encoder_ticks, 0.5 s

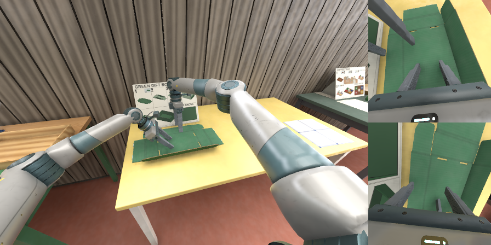R joints 98 15 -109 46 -66 95 -59, 738 -178 52, -24 0 -97, -97 2 24, 99. L joints 74 17 -74 82 94 -67 -35, 650 -103 19, -4 -61 -79, -100 8 0, 60. Torso joints 558. Base. Head -17 35. Camera 137 -26 520, 78 -25 -58, -30 -95 0
3158,2214,804,2577,1302,3124,1373,99,2889,2240,1205,2986,3113,1287,1650,60,558,0,0,2048,1850,2447

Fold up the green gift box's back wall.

3163,2237,799,2635,1271,3057,1411,99,2883,2237,1196,2983,3099,1293,1656,60,557,0,0,2048,1850,2447
